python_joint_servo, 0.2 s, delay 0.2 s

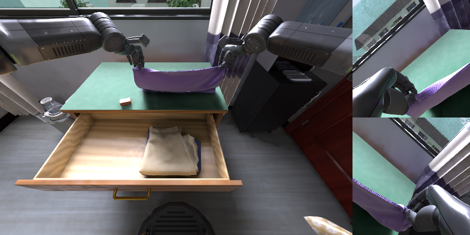R joints 126 38 -113 77 79 -46 43, 716 -220 359, 22 2 -97, 97 9 22, 0, tips 21 51 120, 21 63 127, 4 48 122, -12 49 122, -27 52 109. L joints 128 31 -118 77 81 -45 49, 715 169 362, 21 -2 -98, -97 10 -22, 0, tips 14 -51 120, 22 -60 126, 3 -57 125, -13 -51 121, -28 -53 109. Torso joints 170. Base. Head 0 39. Camera 171 0 631, 65 0 -76, 0 -100 0
right.servo_j([2.193, 0.655, -1.974, 1.347, 1.380, -0.807, 0.754])
right.gripper.move(0.000)
right.move_thumb(0.021, 0.051, 0.120)
right.move_index(0.021, 0.063, 0.127)
right.move_middle(0.004, 0.048, 0.122)
right.move_ring(-0.012, 0.049, 0.122)
right.move_little(-0.027, 0.052, 0.109)
left.servo_j([2.242, 0.537, -2.053, 1.341, 1.406, -0.793, 0.862])
left.gripper.move(0.000)
left.move_thumb(0.014, -0.051, 0.120)
left.move_index(0.022, -0.060, 0.126)
left.move_middle(0.003, -0.057, 0.125)
left.move_ring(-0.013, -0.051, 0.121)
left.move_little(-0.028, -0.053, 0.109)
torso.move(0.170)
base.move(0.000, 0.000, 0.000)
head.move(0.000, 0.680)

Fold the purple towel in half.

right.servo_j([2.211, 0.687, -2.023, 1.441, 1.368, -0.816, 0.813])
right.move_thumb(0.021, 0.080, 0.100)
right.move_index(0.019, 0.031, 0.113)
right.move_middle(0.005, 0.045, 0.119)
left.servo_j([2.245, 0.573, -2.072, 1.440, 1.370, -0.810, 0.926])
left.move_thumb(0.021, -0.080, 0.100)
left.move_index(0.020, -0.033, 0.114)
left.move_middle(0.005, -0.044, 0.119)
left.move_ring(-0.013, -0.052, 0.121)
